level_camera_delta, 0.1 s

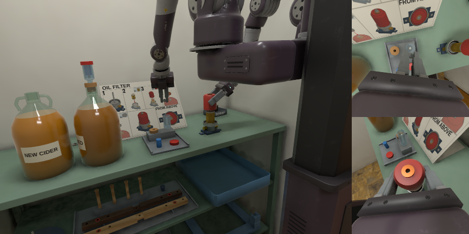R 154 196 931, -77 63 -8, -11 0 99, 66. L -62 159 858, -1 91 42, 100 0 3, 12. Base. Camera 361, -2 28 96, 100 6 0

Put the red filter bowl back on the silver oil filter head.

R500525500500500500491 L500500500500500500496 B500500500
